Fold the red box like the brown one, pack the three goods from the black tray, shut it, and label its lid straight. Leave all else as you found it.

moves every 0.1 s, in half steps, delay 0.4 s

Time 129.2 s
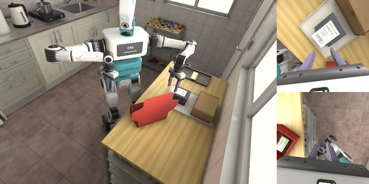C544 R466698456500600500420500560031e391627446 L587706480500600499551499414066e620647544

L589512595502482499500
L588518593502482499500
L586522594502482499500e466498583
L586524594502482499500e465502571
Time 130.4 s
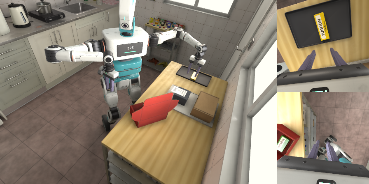C544 R466698456500600500420500560031e391627447 L646716543499600500581501442066e605645605

L517510515501498497500
hold
L500500500
hold
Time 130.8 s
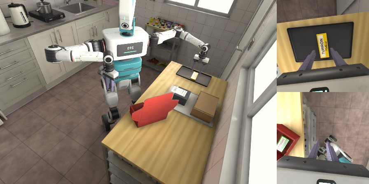C544 R466698456500600500420500560031e391627446 L661723560499600500587501451066e603645607

hold
L500514500500500500497
L500530500
L500542500
L501546502500500500497
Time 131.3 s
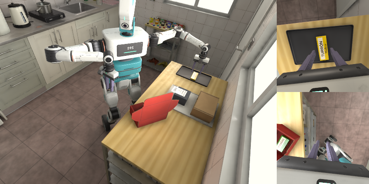C544 R466698456500600500420500560031e391627446 L662723561500600500587500452066e603645607

L503536501
L502520499500500500497
L499508498
L499502498500500500497
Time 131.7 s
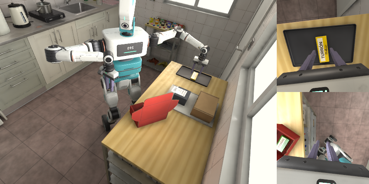C544 R466698456500600500420500559031e391627446 L662729561500600500587500452063e604645606

hold
L500500500500500500497
hold
L500500500500500500497
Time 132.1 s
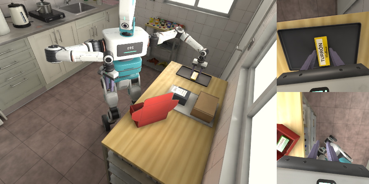C544 R466698456500600500420500560031e391627446 L662734561500600500587500452057e605645604

hold
L500500500500500500497
hold
L500500500500500500497
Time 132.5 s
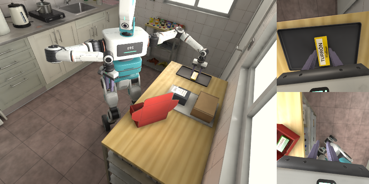C544 R466698456500600500420500560031e391627446 L662735561500600500587500452051e605645604

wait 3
L500488500500500500497
L500474500
L493456497
L485444491500502500500e490500514
L462440475500508500500e483504521
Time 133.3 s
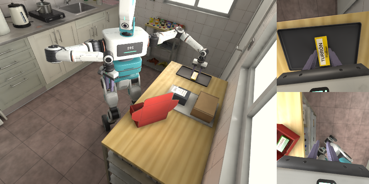C544 R466698456500600500420500560031e391627446 L662735561500600500587500452047e605645604

L437444460500512500500
L417452447500514500500
L407462439501514502500
L404472434501516502500
